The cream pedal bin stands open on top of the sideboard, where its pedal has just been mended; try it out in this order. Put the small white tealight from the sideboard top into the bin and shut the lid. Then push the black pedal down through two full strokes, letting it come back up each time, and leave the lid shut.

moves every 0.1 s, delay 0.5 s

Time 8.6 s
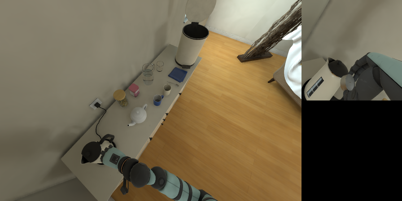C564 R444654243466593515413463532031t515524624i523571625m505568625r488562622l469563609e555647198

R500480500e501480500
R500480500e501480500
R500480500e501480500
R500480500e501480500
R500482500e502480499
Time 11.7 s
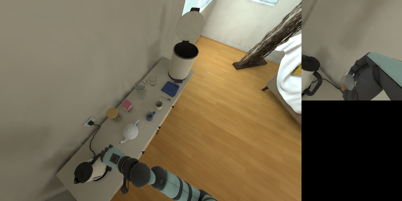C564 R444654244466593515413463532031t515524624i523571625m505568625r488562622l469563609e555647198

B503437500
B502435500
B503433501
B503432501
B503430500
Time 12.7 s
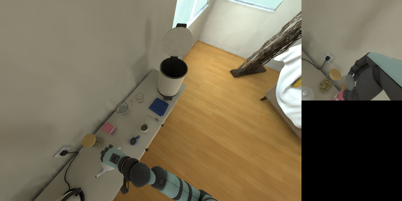C564 R444654244466593515413463532031t515524624i523571625m505568625r488562622l469563609e555647198

B503426501
B503426501
B503427500
B503427500
B503428500
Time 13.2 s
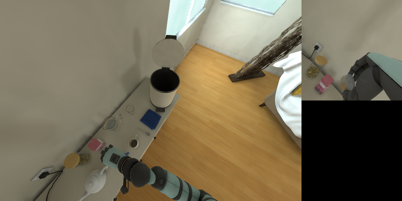C564 R444654244466593515413463532031t515524624i523571625m505568625r488562622l469563609e555647197

B503429500
B503430500
B503431501
B503433501
B503435500
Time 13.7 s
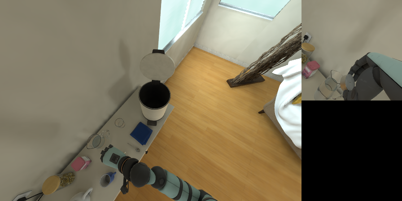C564 R444654244466593515413463532031t515524624i523571625m505568625r488562622l469563609e553647194

B502437500
B502438500
B503440500
B503443500
B502446500
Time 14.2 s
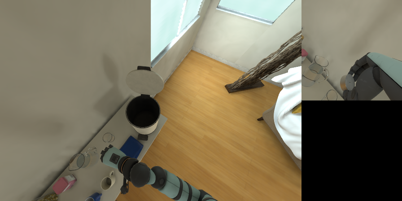C564 R444654244466593515413463532031t515524624i523571625m505568625r488562622l469563609e555647197

B502449500
B502452500
B502455501
B502457501
B502460500
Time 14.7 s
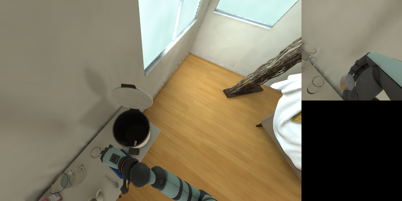C564 R444654244466593515413463532031t515524624i523571625m505568625r488562622l469563609e555647197

B501464500
B501468500
B501472500
B501475500
B501479500
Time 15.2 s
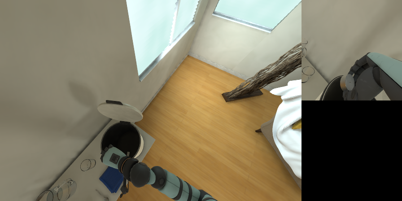C564 R444654244466593515413463532031t515524624i523571625m505568625r488562622l469563609e555647197

B501483500
B501487500
B500490500
B500494500
Rt500509499i500493499m500497499
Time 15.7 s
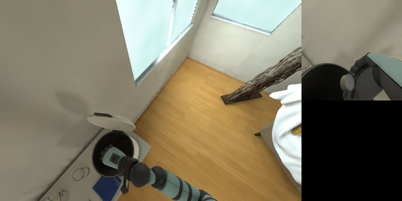C564 R444654244466593515413463532031t515524624i523571625m505568625r488562622l469563609e555647197

hold
hold
hold
R500501500
R499508502499500497500
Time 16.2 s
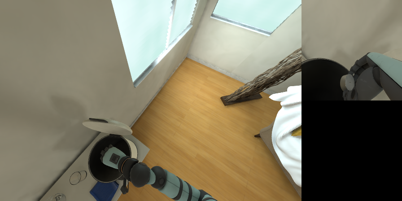C564 R444654244466593515413463532031t515523624i523571625m505567625r488562622l469563609e555647198

R498518504497500492500t502510498
R495531506496499486500
R494543507496498481500
R492548506497495479500
R492550504498492477500t502512497i500492498
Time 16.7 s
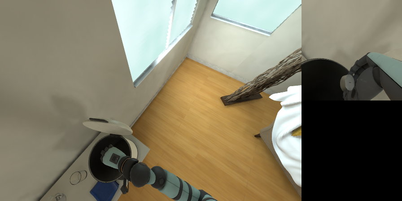C564 R444656244468594514412465532031t514523625i523571626m505567625r488562622l469563609e554647198

R491548504499488477500t502514497m500496499
R491545501500485478500i500491498
R493540500500483480500i500491498
R494537497500481481500i500491498
R494532500500480484500i500491498
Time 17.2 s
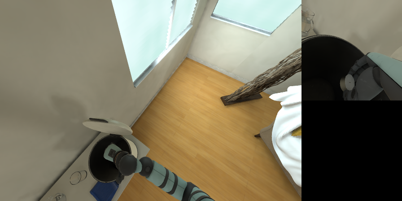C564 R442679247502600507404500526031t515524624i523571626m505567625r488562622l469563609e540649206

R496531497499478485500
R497529497498477487500
R497527496497477488500
R497525497497477490500
R498524496496476492500
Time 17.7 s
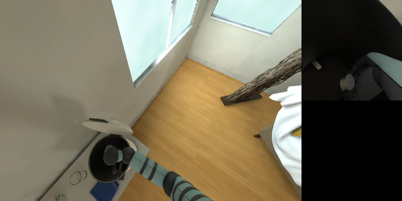C564 R439703247538591516409540489030t515524624i523571626m505567625r488562622l469563609e520646217

R499523496495475493500
R498522496494475495500
R498522496493475497500
R499522496492475499500
R498521497492476501500
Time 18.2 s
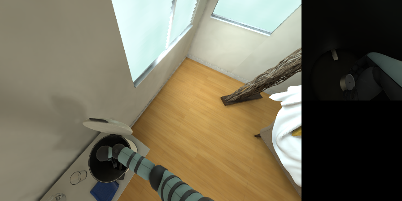C564 R438716246546584529430554453030t515524624i523571626m505567625r488562622l469563609e506641223

R498519497493477503500
R498517498494480504500
R498515499495483505500
R496512500496486505500
R497510500497488505500t501511497i500492498
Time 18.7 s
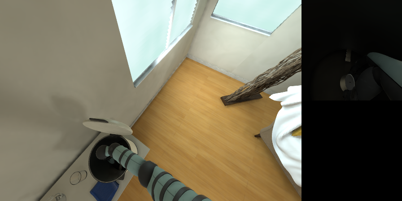C564 R437729244532587538468547418030t515524624i523571626m505567625r488562622l469563609e494634229

R496508501498490505500t501509498i500493499m500497499
R498508502499492504500i500493499
R497506502499493504500i500493499
R498505501500493504500i500493499
R498504502500494504500
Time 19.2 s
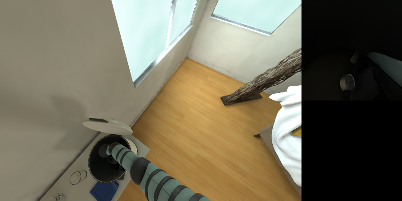C564 R435736244514592537489539409030t515524624i523571625m505567625r488562622l469563609e487629232

R498504501500495503500
R497503503500496502500
R498503501500497502500
hold
hold
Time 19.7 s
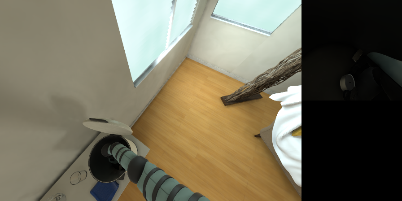C564 R433740244501593537499537407031t515524624i523571626m505567625r488562622l469563609e486628233

hold
hold
Rt501507499i500495499m500498499
Rt500502500i500498500m500499500
Rt500499500i500501500m500501500
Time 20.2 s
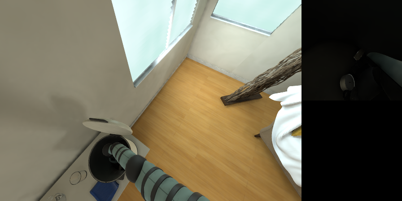C564 R432741245497593537502538407031t515524624i523571626m505567625r488562622l469563609e484626234

Rr500501500l500501500
Ri500501500m500501500r500502500l500502500
Rt500499500i500501500m500501500
Rt500497500i500503500m500503500r500504500l499504500
Rt500494500i501506500m500508500r499508500l498508500
Rt500492500i501507500m500510500r499514500l497512500
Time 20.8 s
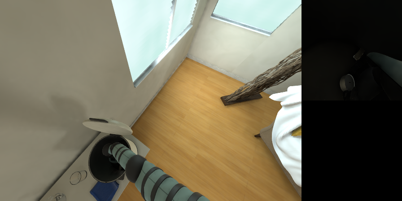C564 R432741245497593537502538407033t515522624i523572626m505568626r488562622l469563609e484626234

Rt500495500i500504499l498512500
Rr499509500
Rr500504500
hold
R502498498500503498500
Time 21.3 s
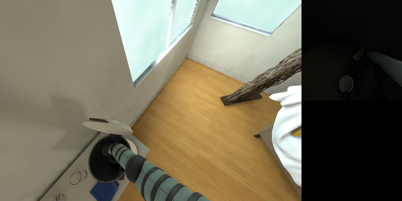C564 R432741245497593537502538407042t515518624i523577626m505574626r487569622l467570609e484626234

R504495497500508495500
R507490495502515491500
R508485496504521489500
R509482497505525490500
R506479501507527491500
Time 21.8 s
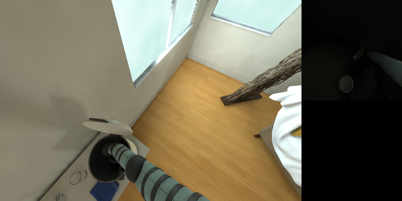C564 R432740245498593537501538407050t515514624i523579625m505580626r486580622l465580609e484627234

R505478502508528493500
R503477503509528495500
R503477504509529498500
R501477504508529501500
R502478505507529503500
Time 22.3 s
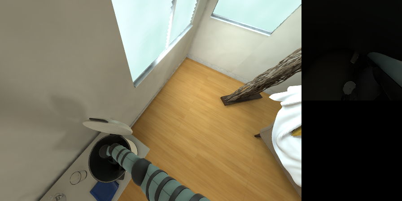C564 R437733243527588538475545414050t515514624i523579625m505580626r486580622l465580609e492633229

R502477505506528505500
R503476503505528507500
R502476503505528509500
R502475502504527512500
R502473501502525515500
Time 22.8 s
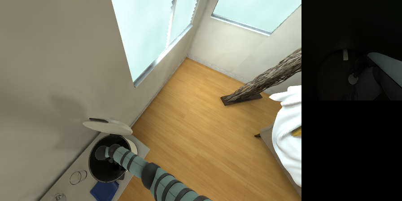C564 R439719245550581529438557447050t515514624i523579625m505580626r486580622l465580609e503640224

R501469502501523518500
R500466502501522520500
R500462501500519522500
R499457501500515524500
R497450502501513526500
